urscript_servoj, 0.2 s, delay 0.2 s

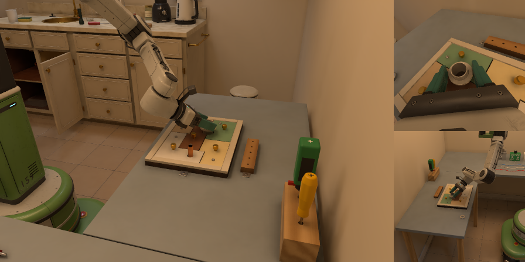R joints -83 56 133 118 19 -87 76, 701 159 63, 65 55 -53, 64 -77 0, 58. Torso joints 548. Base. Camera 918 -781 560, -23 84 -48, 96 26 0
servoj([-1.4523, 0.9804, 2.3140, 2.0581, 0.3271, -1.5147, 1.3242])
rq_move(98)
set_torso([0.548])
set_base([0.000, 0.000, 0.0000])

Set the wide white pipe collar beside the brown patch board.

servoj([-1.4439, 0.9595, 2.3321, 2.0061, 0.3478, -1.4882, 1.2983])
rq_move(124)
set_base([0.000, 0.000, 0.0002])
